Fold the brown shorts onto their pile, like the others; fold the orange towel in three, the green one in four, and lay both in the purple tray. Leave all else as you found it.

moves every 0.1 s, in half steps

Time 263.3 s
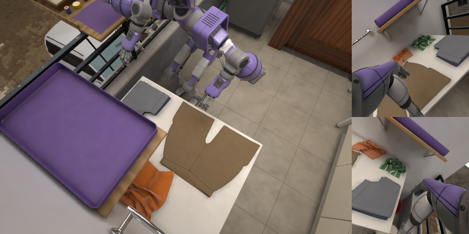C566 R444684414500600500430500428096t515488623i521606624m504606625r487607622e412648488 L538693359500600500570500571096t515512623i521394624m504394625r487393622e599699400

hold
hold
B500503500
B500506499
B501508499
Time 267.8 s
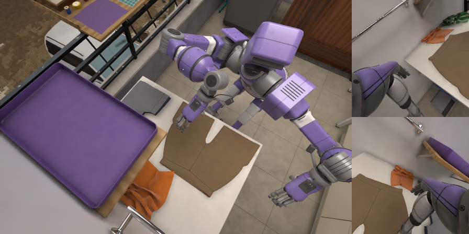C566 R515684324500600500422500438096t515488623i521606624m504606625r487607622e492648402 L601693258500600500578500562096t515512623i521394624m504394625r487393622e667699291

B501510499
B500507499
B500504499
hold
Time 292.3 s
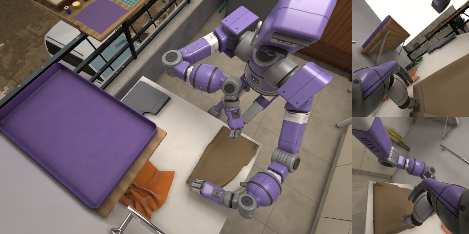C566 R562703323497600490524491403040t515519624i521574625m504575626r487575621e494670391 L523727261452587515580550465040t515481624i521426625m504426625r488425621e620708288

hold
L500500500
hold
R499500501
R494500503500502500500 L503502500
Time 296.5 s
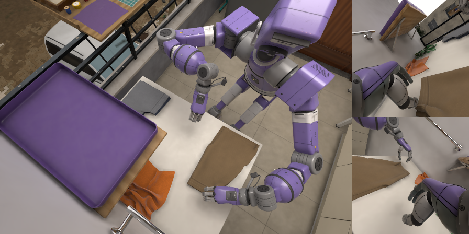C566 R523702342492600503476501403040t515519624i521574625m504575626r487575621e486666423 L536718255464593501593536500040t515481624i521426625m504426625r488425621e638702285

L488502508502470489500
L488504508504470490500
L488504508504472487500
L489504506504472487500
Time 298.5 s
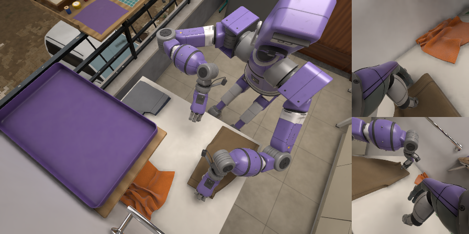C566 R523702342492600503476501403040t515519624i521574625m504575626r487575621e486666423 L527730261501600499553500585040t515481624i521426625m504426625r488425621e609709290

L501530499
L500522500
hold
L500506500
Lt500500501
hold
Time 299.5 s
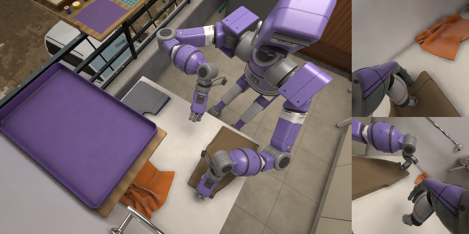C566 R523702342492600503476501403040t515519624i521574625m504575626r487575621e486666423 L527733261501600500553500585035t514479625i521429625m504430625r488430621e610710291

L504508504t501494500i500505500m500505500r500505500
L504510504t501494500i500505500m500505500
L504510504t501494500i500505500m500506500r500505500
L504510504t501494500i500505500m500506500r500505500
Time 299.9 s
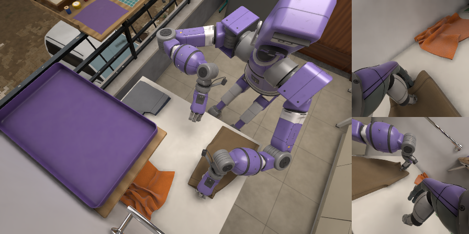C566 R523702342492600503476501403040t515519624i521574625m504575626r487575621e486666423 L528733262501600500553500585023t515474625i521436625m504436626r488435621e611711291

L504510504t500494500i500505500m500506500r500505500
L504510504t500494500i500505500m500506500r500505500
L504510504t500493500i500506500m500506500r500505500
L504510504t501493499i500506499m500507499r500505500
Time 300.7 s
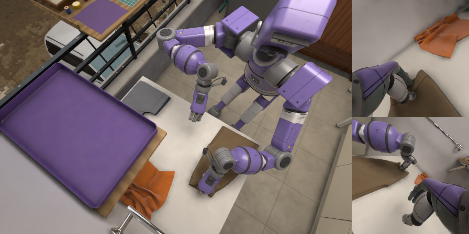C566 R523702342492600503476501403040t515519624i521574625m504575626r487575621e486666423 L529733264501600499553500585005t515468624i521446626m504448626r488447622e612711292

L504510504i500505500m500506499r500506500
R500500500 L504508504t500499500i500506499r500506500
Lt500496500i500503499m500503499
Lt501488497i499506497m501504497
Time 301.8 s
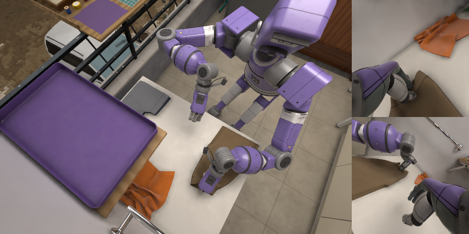C566 R523702342492600503476501403040t515519624i521574625m504575626r487575621e486666423 L529733264501600499553500585001t515467625i522451625m504451626r487453622e612711292

L503486506
L503476506t502479493
L506466508499500501500
L506460511497500503500
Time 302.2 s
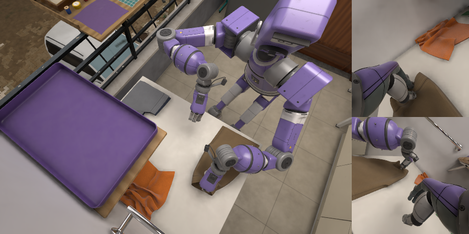C566 R523702342492600503476501403040t515519624i521574625m504575626r487575621e486666423 L530727266501600499553501585000t515467625i522451625m504452626r487453622e612710291

L508460512496500502500
L508462512496500502500
L508466512496500502500
L508470512
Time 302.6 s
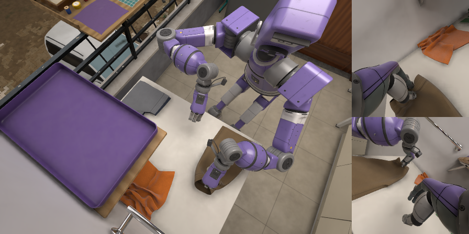C566 R523702342492600503476501403040t515519624i521574625m504575626r487575621e486666423 L532720268499600495553504585000t515467625i522451625m504452626r487453622e612708289

L506478511499500501500
L505486507
L503494503
hold
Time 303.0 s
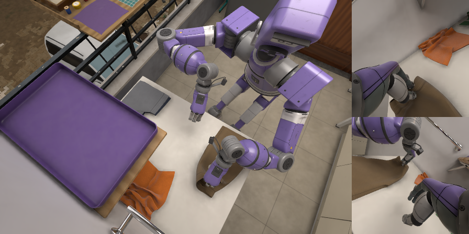C566 R523702342492600503476501403040t515519624i521574625m504575626r487575621e486666423 L533717270499600495553505585000t515467625i522451625m504452626r487453622e612708289

hold
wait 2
L502496504
L505490507499500501500
L506482511
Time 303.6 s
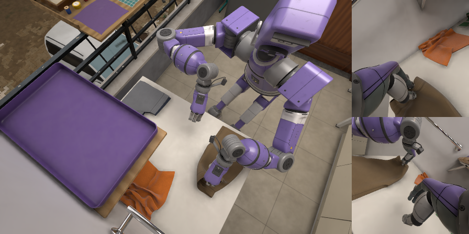C566 R523702342492600503476501403040t515519624i521574625m504575626r487575621e486666423 L533716270498600495553506585000t515467625i522451625m504452626r487453622e612708289

L509476514497500500500
L512472519496500502500
L512470522
L514470523497500503500
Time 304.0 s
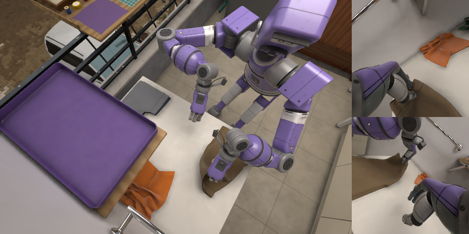C566 R523702342492600503476501403040t515519624i521574625m504575626r487575621e486666423 L536710275497600492553508585000t515467625i522451625m504452626r487453622e611707288

L515470525496500502500
L517472526496500502500e499486489
L517472526496500502500e510464471
L515476525496500502500e519448461
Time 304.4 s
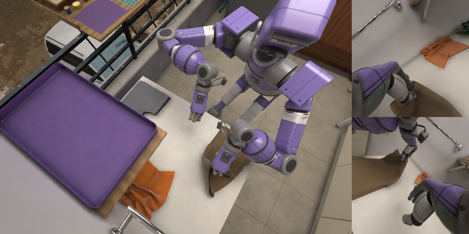C566 R523702342492600503476501403040t515519624i521574625m504575626r487575621e486666423 L539704280495599489552512584000t515467625i522451625m504452626r487453622e612703286

L514478521497500503500e519444464
L511484515e516456474
L508490512500500500500e509470484
L505496507500500500500e504484493
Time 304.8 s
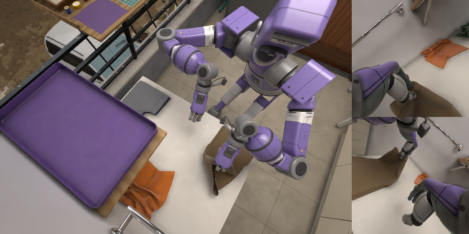C566 R523702342492600503476501403040t515519624i521574625m504575626r487575621e486666423 L541701283494599487552514584000t515467625i522451625m504452626r487453622e615694280

hold
hold
hold
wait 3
L496504496
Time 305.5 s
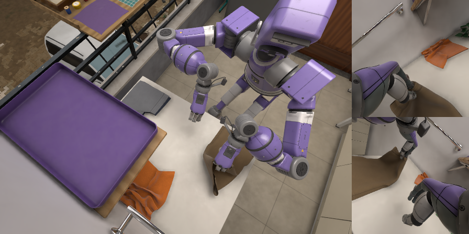C566 R523702342492600503476501403040t515519624i521574625m504575626r487575621e486666423 L541701283494599488552514584000t515467625i522451625m504452626r487453622e615694279

L491508489501500499500e505488494
L488516481503500497500e509480490
L486522474504500498500e511488494
L483530471506500497500
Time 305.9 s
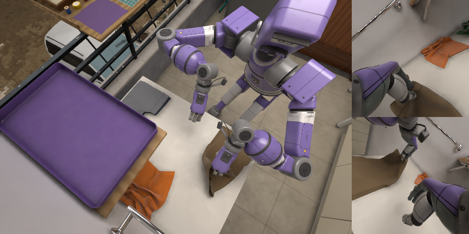C566 R523702342492600503476501403040t515519624i521574625m504575626r487575621e486666423 L538705279496599490552511585000t515467625i522451625m504452626r487453622e617691278

L482532470506500497500
L482536470506500497500
L482540470506500497500
L483540471504500498500
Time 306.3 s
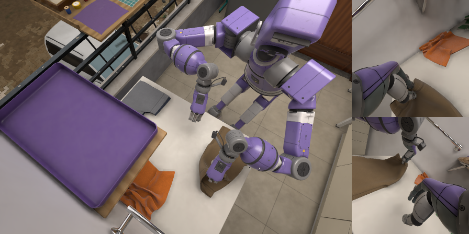C566 R523702342492600503476501403040t515519624i521574625m504575626r487575621e486666423 L535713272498600494552506585000t515467625i522451625m504452626r487453622e617693279

L484542472504500498500
L486542474506500497500
L486544477507500495500
L486544477510500495500
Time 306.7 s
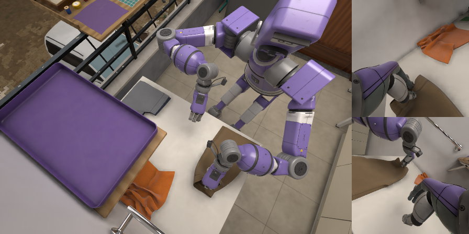C566 R523702342492600503476501403040t515519624i521574625m504575626r487575621e486666423 L532722267501600499553500585000t515467625i522451625m504452626r487453622e616695280

L486544479510500495500
L489542482510500495500
L492538488508500494500
L495528490507500495500e494500500
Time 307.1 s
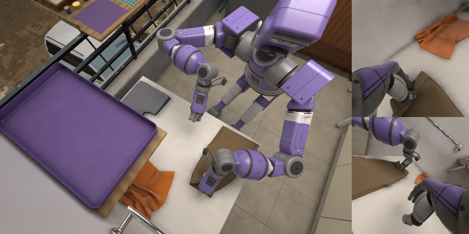C566 R523702342492600503476501403040t515519624i521574625m504575626r487575621e486666423 L530730264505600506552492585000t515467625i522451625m504452626r487453622e614697282

L497520494506500497500
L501510496
L500504500501500499500
hold
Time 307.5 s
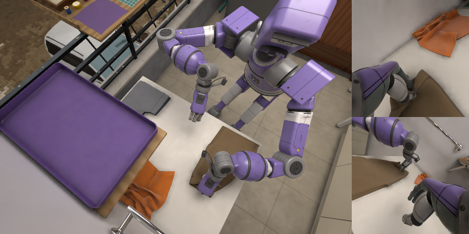C566 R523702342492600503476501403040t515519624i521574625m504575626r487575621e486666423 L529732264507599508552489585000t515467625i522451625m504452626r487453622e614697282

hold
L500500497i498510496m500506497r500499500
L497500494t501488496i499501499m500498499r499492501
L495500493t500505499i500484501m500486500r498476503
L495500490t500516500i500474501m500474502r498469501
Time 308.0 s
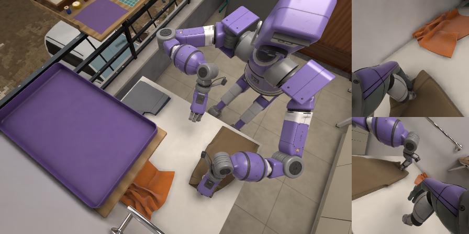C566 R523702342492600503476501403040t515519624i521574625m504575626r487575621e486666423 L529732263507599508552489585003t515466624i521448626m504448625r486445623e613697282

L497498492t500520500i499474500m500473500r500480499
L495498493i499482498m500483499r502492497
L495498493t500506500i500492499m500492499r502496498
L497498492
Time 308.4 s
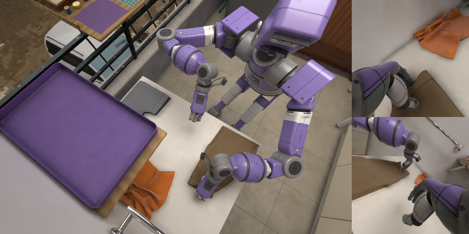C566 R523702342492600503476501403040t515519624i521574625m504575626r487575621e486666423 L528732261507599508552489585047t515485624i521423625m504423625r487424622e612697281

L498496493m500499500
L497496494
L497494494
L497494494
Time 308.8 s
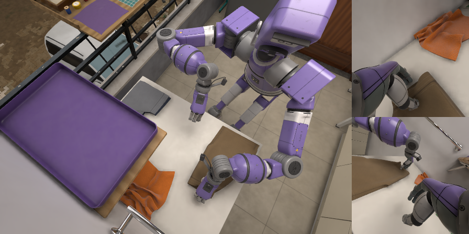C566 R523702342492600503476501403040t515519624i521574625m504575626r487575621e486666423 L528731260507599508552489585048t515485625i521422625m504422625r488421622e611696281

L498492496
L498492496
L498492496
L498494496
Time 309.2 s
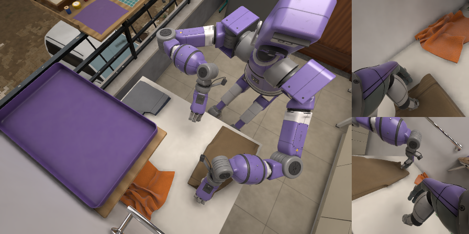C566 R523702342492600503476501403040t515519624i521574625m504575626r487575621e486666423 L527729259507599508552489585048t515485625i521422625m504422625r488421622e611695281

L500496497
hold
hold
hold
L501502501
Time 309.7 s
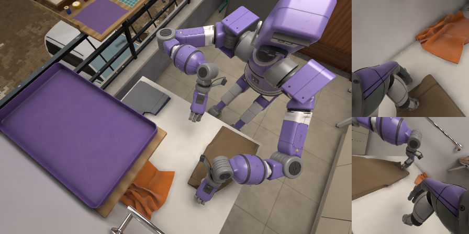C566 R523702342492600503476501403040t515519624i521574625m504575626r487575621e486666423 L527729258507599508552489585048t515485625i521422625m504422625r488421622e611695281

L503502506499500501500
L508504510
L508506512497500503500
L508510512494500503500
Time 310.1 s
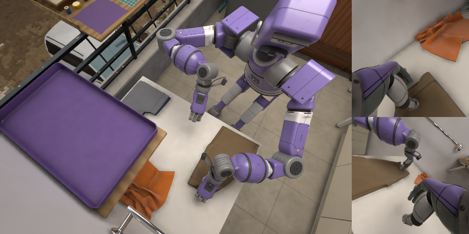C566 R523702342492600503476501403040t515519624i521574625m504575626r487575621e486666423 L528730260505600507552492585048t515485625i521422625m504422625r488421622e613696281

L508514512494500503500
L506516508
L503516503
L501514501
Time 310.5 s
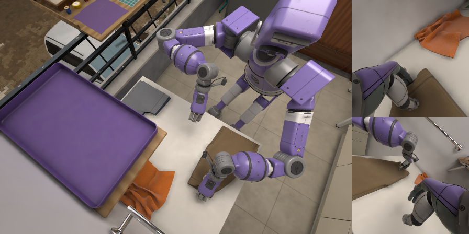C566 R523702342492600503476501403040t515519624i521574625m504575626r487575621e486666423 L529733261504600505552494585048t515485625i521422625m504422625r488421622e615698282

L500510500
hold
hold
L502506504501500499500t500496500i500503500m500502500r500503500
L503506506503500497500t500494500i500505500m500504500r500505500
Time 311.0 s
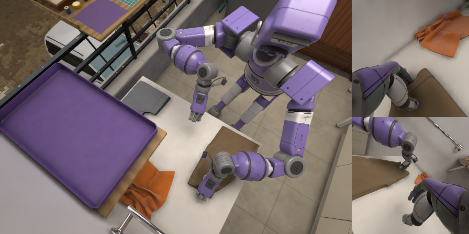C566 R523702342492600503476501403040t515519624i521574625m504575626r487575621e486666423 L529733262504600504552494585046t515484625i521422625m504423625r488423622e615698282

L505506507506500497500r500505500
L505506507t500495500i500505500m500504501r500505500
L505508507504500496500t500495500i500505500m500504501r500505500
L505508507504500496500t500495500i500505500m500504500r500505500
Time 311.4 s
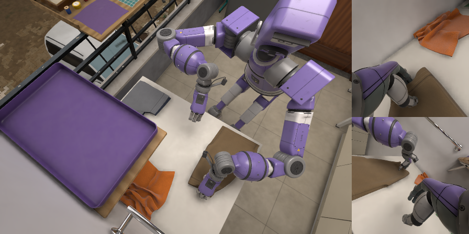C566 R523702342492600503476501403040t515519624i521574625m504575626r487575621e486666423 L530733263505600506552492585035t515478625i521427625m504428625r488429622e615698282

L505508507506500497500t500495500i500505500m500505500r500505500
L505508507506502497500t500495500i500505500m500505500r500505500
L505508507t500495500i500506500m500505500r500505500
L505508507504500496500t500494500i500506500m500505500r500505500
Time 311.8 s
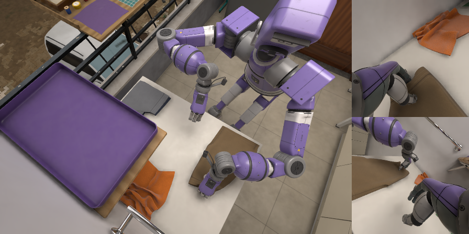C566 R523702342492600503476501403040t515519624i521574625m504575626r487575621e486666423 L531733264506599508552490585025t515472625i521431626m504433625r488435622e615698282

L505508507505500494500t500495500i500506500m500505500r500505500
L503508508t500495500i500506500m500505500r500506500
L503508508506500497500t500494500i500506500m500505500r500506500
L506508508506500497500t500494500i500506500m500505500r500506500
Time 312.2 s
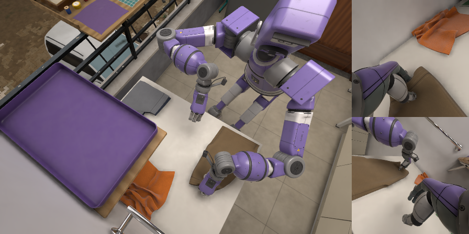C566 R523702342492600503476501403040t515519624i521574625m504575626r487575621e486666423 L531733265508599511552487584014t515467625i521437626m504439625r487441622e615698282

L505508507506500497500t500493500i500506500m500505500r500506500
L505508507504500496500t500493499i500507500m500505500r500506499
L505508507504500496500t500492499i500507500m500506500r500506499
L505508507504500496500t500491499i500508499m500506499r500506499
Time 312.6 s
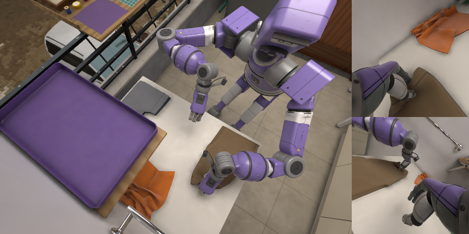C566 R523702342492600503476501403040t515519624i521574625m504575626r487575621e486666423 L532733265509599513552484584007t515464626i521442627m504443626r487447622e614698282

Lt500495499i500509499m500507499r500505500
Li500506499m500505499r500505500
Lt501487496i499508497m501504498
Lt502478493i499512495m501506497
